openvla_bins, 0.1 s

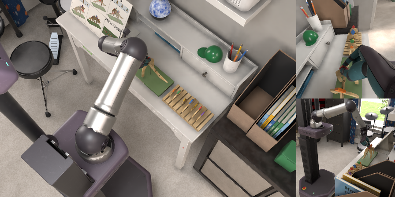R -1 -197 1595, 56 -8 83, 61 72 -34, 0, tips 15 37 124, 16 53 125, 7 45 63, -10 43 56, -22 42 51. Base. Camera 1509, -1 -44 -90

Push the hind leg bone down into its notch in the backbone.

128 128 128 128 128 128 0 128 126 128 128 130 127 128 128 128 128 128 128 128 128 128 128 128 128
